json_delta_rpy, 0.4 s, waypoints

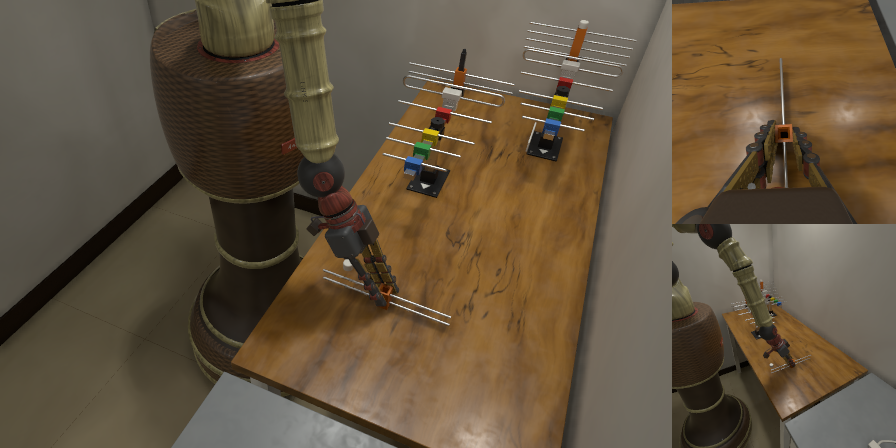R 580 -98 36, 45 16 -88, 34 -94 0, 23. Base. Camera 1010 -637 851, -53 51 -68, 69 72 0

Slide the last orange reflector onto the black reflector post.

{"arm": {"position": {"x": 0.9, "y": 0.2, "z": 14.0}, "grip": 0.10}, "base": {"forward": 0.0, "left": 0.1, "turn_left": 0.0}}
